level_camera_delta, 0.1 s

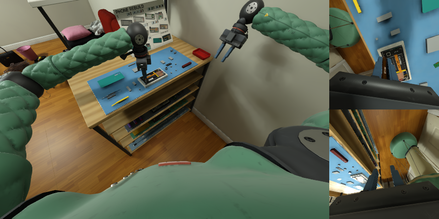R 305 349 574, -40 86 -31, 62 0 -79, 34. L -115 421 517, 0 100 0, -10 0 100, 12. Base. Camera 506, 0 83 55, 100 0 0

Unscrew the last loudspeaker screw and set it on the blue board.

R500500500 L501500499500545500488 B500500500
